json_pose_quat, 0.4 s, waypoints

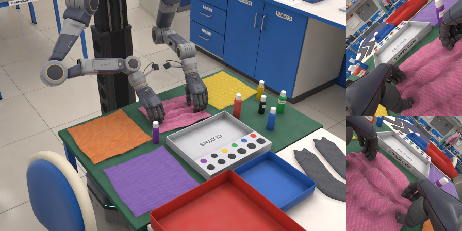R 355 -72 15, 1 5 -100, 100 10 2, 42, tips 15 20 124, 21 75 125, 4 80 125, -12 74 122, -27 76 109. L 379 103 15, 2 -5 -100, -98 18 -3, 49, tips 15 -19 124, 21 -83 125, 4 -83 125, -12 -84 122, -28 -86 109. Base. Camera 1476 -794 958, -66 48 -57, 58 81 0
{"right": {"position": [0.355, -0.072, 0.015], "rotation": [0.013, -0.671, -0.741, -0.024], "gripper": 0.042, "thumb": [0.015, 0.020, 0.124], "index": [0.021, 0.075, 0.125], "middle": [0.004, 0.080, 0.125], "ring": [-0.012, 0.074, 0.122], "little": [-0.027, 0.076, 0.109]}, "left": {"position": [0.379, 0.103, 0.015], "rotation": [0.011, 0.638, -0.770, 0.026], "gripper": 0.049, "thumb": [0.015, -0.019, 0.124], "index": [0.021, -0.083, 0.125], "middle": [0.004, -0.083, 0.125], "ring": [-0.012, -0.084, 0.122], "little": [-0.028, -0.086, 0.109]}, "base": [0.000, 0.000, 0.000]}

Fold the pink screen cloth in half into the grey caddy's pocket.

{"right": {"position": [0.355, -0.073, 0.012], "rotation": [0.012, -0.672, -0.740, -0.023], "gripper": 0.041, "thumb": [0.014, 0.020, 0.124], "middle": [0.004, 0.076, 0.125], "ring": [-0.012, 0.072, 0.122], "little": [-0.027, 0.073, 0.109]}, "left": {"position": [0.377, 0.104, 0.012], "rotation": [0.013, 0.638, -0.770, 0.023], "gripper": 0.069, "thumb": [0.014, 0.000, 0.124], "middle": [0.004, -0.084, 0.125]}}
